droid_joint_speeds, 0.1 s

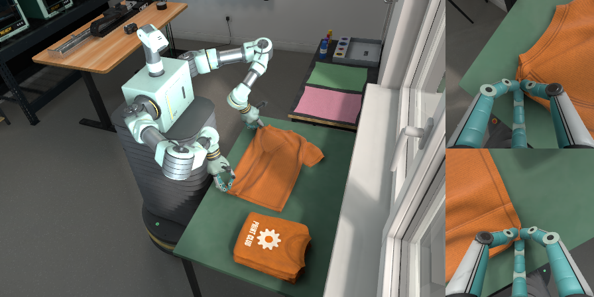R joints 101 35 -123 139 -153 101 46, 404 -205 21, 36 -20 -91, -82 -54 -20, 2, tips 0 -10 144, 7 3 144, -8 4 144. L joints 99 33 -121 137 -153 112 47, 400 222 22, 31 34 -89, 89 -42 15, 0, tips 0 9 144, 6 -5 144, -4 -5 143. Torso joints 248. Base. Camera 842 -1000 1094, -35 64 -68, 91 40 -9

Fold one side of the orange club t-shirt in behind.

[0.00, 0.00, 0.00, 0.00, 0.00, 0.00, 0.00, 0.95, 0.000, -0.012, 0.011, 0.015, 0.010, 0.018, -0.010, 0.011, 0.012, -0.01, -0.02, 0.01, -0.01, 0.00, 0.01, 0.01, 0.94, 0.000, 0.017, 0.009, 0.016, -0.010, 0.015, -0.012, -0.008, 0.015, 0.000, 0.000, 0.000, 0.00]
